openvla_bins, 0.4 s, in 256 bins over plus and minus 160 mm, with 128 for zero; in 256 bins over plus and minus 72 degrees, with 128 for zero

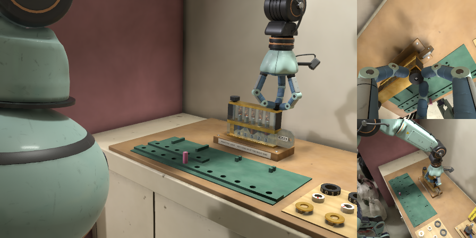R 248 -26 941, -2 96 26, -44 23 -87, 26, tips 0 -24 132, 18 8 131, -6 19 128. Base. Camera 341, 1 -97 -26

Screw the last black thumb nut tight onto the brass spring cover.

128 128 128 129 59 109 58 128 130 128 130 131 129 123 124 130 128 128 128
